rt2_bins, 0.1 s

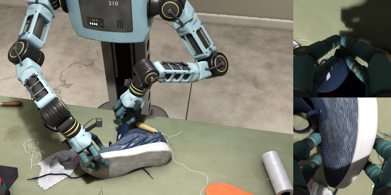R 567 82 70, 2 50 -87, 87 41 26, 58, tips 19 -35 131, 19 39 131, -19 28 131, -19 -37 131. L 375 109 47, 24 -37 -90, -46 77 -44, 0, tips 19 4 131, 19 -8 131, -19 -13 131, -19 11 131. Camera 1155 374 967, -69 -15 -70, -20 98 -2

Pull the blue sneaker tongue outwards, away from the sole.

0 128 128 128 128 128 128 157 128 128 128 128 128 128 128 128 128 128 128 128 130 119 128 128 127 142 254 128 128 128 128 128 128 128 128 128 128 128 128
